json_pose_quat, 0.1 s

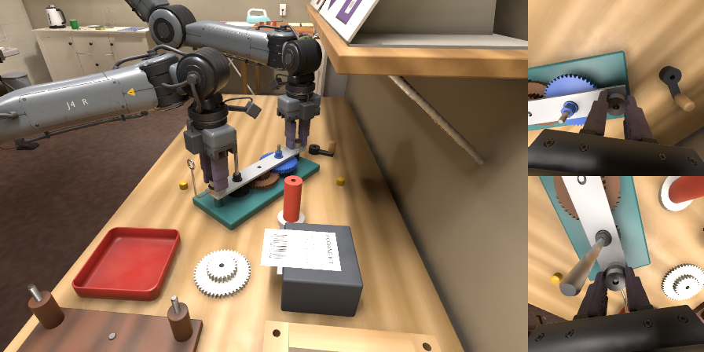R 418 -105 86, 0 0 -100, 71 -70 0, 29. L 581 107 74, 0 0 -100, 85 53 0, 27. Base. Camera 560 -580 409, -8 84 -54, 100 9 0
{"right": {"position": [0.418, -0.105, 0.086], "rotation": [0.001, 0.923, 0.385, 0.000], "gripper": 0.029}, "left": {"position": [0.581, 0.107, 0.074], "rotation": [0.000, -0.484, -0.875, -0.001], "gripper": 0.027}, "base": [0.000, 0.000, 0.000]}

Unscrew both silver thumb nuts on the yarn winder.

{"right": {"position": [0.418, -0.103, 0.086], "rotation": [0.001, 0.810, 0.586, 0.000], "gripper": 0.020}, "left": {"rotation": [0.001, -0.266, -0.964, -0.001], "gripper": 0.018}}
